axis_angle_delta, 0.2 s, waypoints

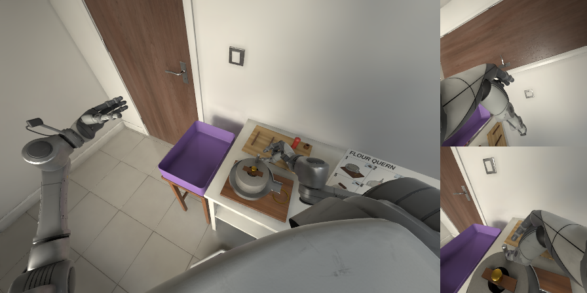R 429 -379 214, 49 43 -76, 71 -70 6, 15, tips 15 29 134, 16 73 135, 7 47 73, -11 44 67. L 675 95 445, 0 -99 17, -96 5 29, 104, tips 9 10 133, 25 -112 135, 7 -113 135, -11 -113 131. Camera 122 -32 815, 56 -25 -79, -41 -91 0

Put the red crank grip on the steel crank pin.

right position: 0.0 -3.1 1.4; rotation: 0.07 -0.02 -1.00 7.5; gripper: 1.4; thumb: 0.0 0.0 0.0; index: 0.0 -0.2 0.0; middle: -0.1 0.1 0.4; ring: 0.0 0.0 0.4
left position: 0.0 0.0 0.0
